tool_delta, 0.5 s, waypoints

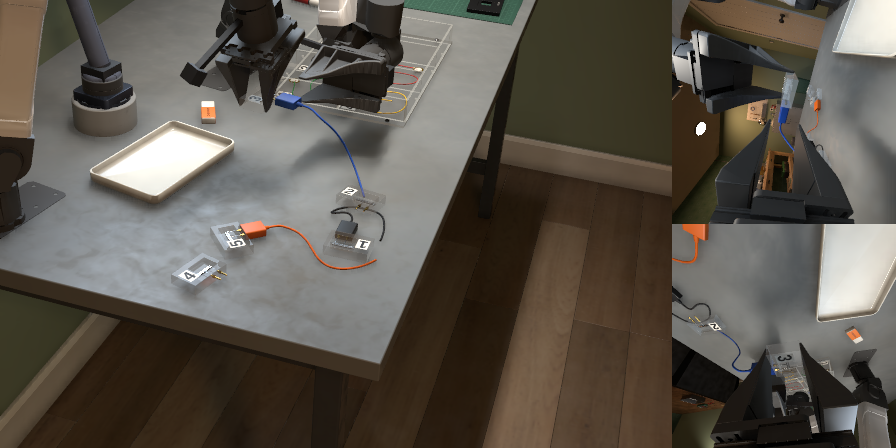R -83 617 1251, 16 95 28, -89 2 45, 39. L -11 623 1316, -46 0 -89, 0 100 0, 34. Camera 746, 3 55 84, 100 -5 0

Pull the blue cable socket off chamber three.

R500500500500500500490 L504499549500501502500
